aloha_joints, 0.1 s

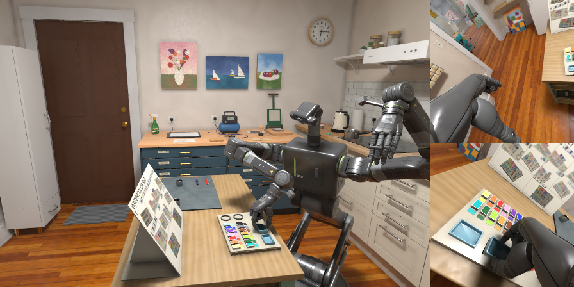R joints 115 12 -106 103 69 -94 131, 513 -19 34, 5 6 -100, 79 -61 0, 20, tips 15 23 124, 15 71 125, 6 45 63, -10 43 56, -22 42 51. L joints 139 60 -65 95 93 -116 36, 414 343 397, 0 0 -100, -100 0 0, 96, tips 15 12 123, 21 -106 124, 4 -106 125, -13 -107 122, -28 -104 102. Torso joints 164. Base. Camera 1378 493 632, -72 -65 -23, -67 74 0
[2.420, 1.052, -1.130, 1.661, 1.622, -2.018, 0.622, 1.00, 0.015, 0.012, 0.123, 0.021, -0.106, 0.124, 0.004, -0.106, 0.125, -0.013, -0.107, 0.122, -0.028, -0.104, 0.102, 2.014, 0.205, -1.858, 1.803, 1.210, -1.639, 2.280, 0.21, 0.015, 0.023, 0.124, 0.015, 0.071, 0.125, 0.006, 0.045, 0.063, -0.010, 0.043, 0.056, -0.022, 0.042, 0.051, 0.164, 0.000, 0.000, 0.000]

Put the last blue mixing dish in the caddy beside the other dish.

[2.421, 1.053, -1.130, 1.661, 1.622, -2.018, 0.621, 1.00, 0.015, 0.012, 0.123, 0.021, -0.106, 0.124, 0.004, -0.106, 0.125, -0.013, -0.107, 0.122, -0.028, -0.104, 0.102, 2.011, 0.174, -1.862, 1.750, 1.249, -1.663, 2.225, 0.05, 0.015, 0.034, 0.122, 0.017, 0.059, 0.123, 0.006, 0.044, 0.063, -0.010, 0.043, 0.056, -0.021, 0.041, 0.051, 0.164, 0.000, 0.000, 0.000]
